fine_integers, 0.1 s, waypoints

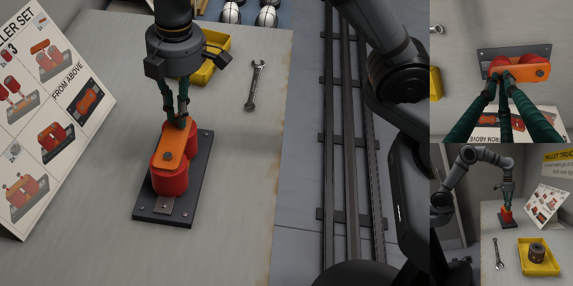R 586 -40 130, 1 0 -100, -62 78 0, 16. Base. Camera 408 599 757, 11 -67 -73, -99 -17 1
58618,-3958,12957,-10279,29596,35,1571,0,0,0

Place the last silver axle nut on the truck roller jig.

58683,-4067,12637,-2678,31213,1,960,4,24,0
